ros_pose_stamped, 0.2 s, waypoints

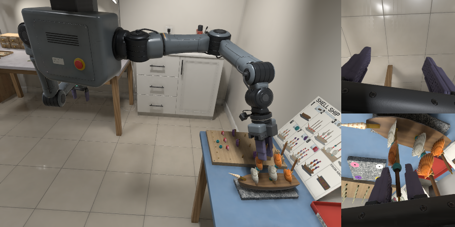R -133 -788 953, -28 -32 -91, 75 -66 0, 27. L 415 369 710, 0 0 -100, 0 100 0, 94. Base. Camera -758 -571 1430, 84 18 -51, 25 -97 6
right_pose: {position: {x: -0.1333, y: -0.7880, z: 0.9526}, orientation: {x: 0.888, y: 0.405, z: -0.197, w: 0.091}}
right_gripper: {position: 0.0270}
left_pose: {position: {x: 0.4149, y: 0.3694, z: 0.7101}, orientation: {x: 0.000, y: -1.000, z: 0.000, w: 0.000}}
left_gripper: {position: 0.0940}
base: {forward: 0.0000, left: 0.0000, turn_left: 0.000}

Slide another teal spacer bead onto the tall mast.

right_pose: {position: {x: -0.1281, y: -0.7831, z: 0.9526}, orientation: {x: 0.888, y: 0.405, z: -0.196, w: 0.091}}
left_pose: {position: {x: 0.4149, y: 0.3695, z: 0.7101}, orientation: {x: 0.000, y: -1.000, z: 0.000, w: 0.000}}
